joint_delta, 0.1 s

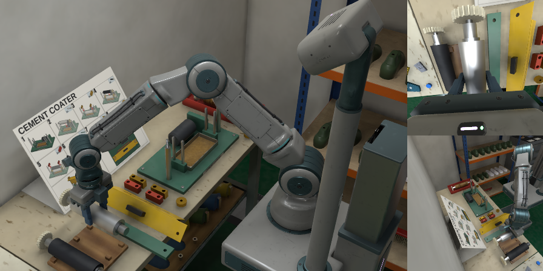R joints -22 39 28 89 -20 57 56, 482 371 120, -1 0 -100, 1 -100 0, 48. Torso joints 483. Base. Camera -352 1030 1208, 46 -64 -62, -81 -59 1

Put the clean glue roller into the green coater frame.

R538434495539536512520487 B500500500
